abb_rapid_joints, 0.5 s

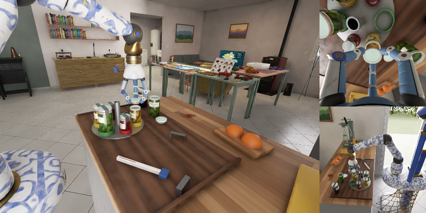R joints -40 30 -32 88 16 67 5, 534 144 136, 1 -1 -100, 100 0 1, 41, tips 0 -29 146, 24 14 146, -25 14 146. Torso joints 570. Base. Camera 244 -432 366, 54 75 -38, 81 -58 3
MoveAbsJ [-39.5,29.9,-31.7,87.7,16.0,66.7,4.8], vmax, fine, tool0;
g_MoveTo 41.1;
Set_thumb [0.0,-29.0,146.1];
Set_index [24.3,13.6,145.9];
Set_middle [-24.8,14.4,146.1];
Set_torso [569.7];
Set_base [0.0,0.0,0.0];

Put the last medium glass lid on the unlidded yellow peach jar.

MoveAbsJ [-39.6,30.3,-31.3,88.3,16.4,65.9,4.9], vmax, fine, tool0;
g_MoveTo 26.1;
Set_thumb [0.0,-19.0,142.5];
Set_index [11.9,6.4,140.4];
Set_middle [-11.6,6.7,140.5];
Set_base [0.1,0.1,0.0];
